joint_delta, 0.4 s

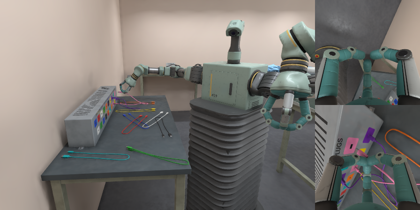R joints 102 115 -95 81 -116 64 -11, 248 -836 111, 51 -40 -77, -58 50 -64, 0, tips 0 -6 133, 8 2 131, -5 2 133. L joints 132 73 -102 119 -129 124 21, 421 408 269, 35 13 -93, 87 32 38, 12, tips 0 14 132, 12 -7 132, -12 -7 133. Torso joints 278. Base. Camera 959 586 487, -57 -76 -30, -80 60 -2

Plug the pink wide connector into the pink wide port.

R503478487474508490501518t500518484i476489478m524487472 L501501500501500501500501t500500500i500500500m500500501 B500500500
